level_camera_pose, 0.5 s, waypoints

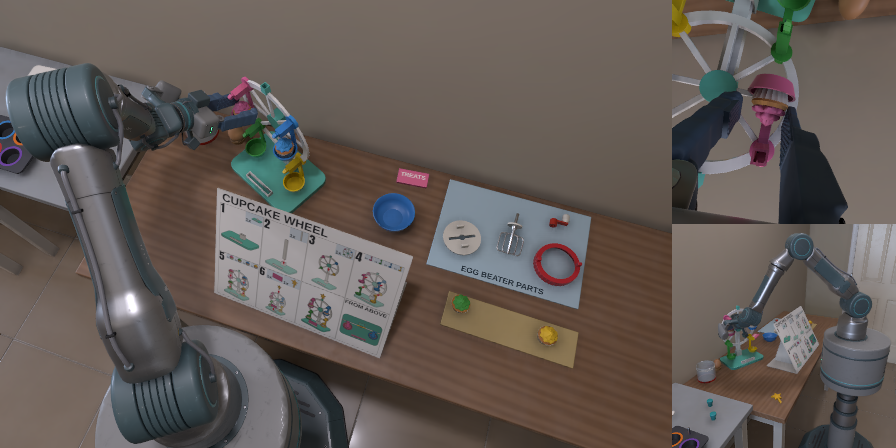R -261 932 768, 59 48 65, -71 -7 70, 51. Base. Camera 1161, -3 90 43, 100 3 0
R435733442559548565429493570051 B500500500

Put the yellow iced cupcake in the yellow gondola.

R429725430558547567426495567051
